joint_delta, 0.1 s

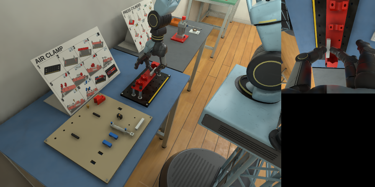R joints -2 27 -7 131 8 23 -19, 536 -32 963, 0 0 -100, 99 14 -1, 7, tips 0 -16 175, 30 95 176, 0 14 177, -30 95 177. Torso joints 585. Camera 109 683 1547, 42 -60 -68, -79 -61 5

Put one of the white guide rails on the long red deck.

R512495511514507472490493t500506497i500500500m500491497r500500500
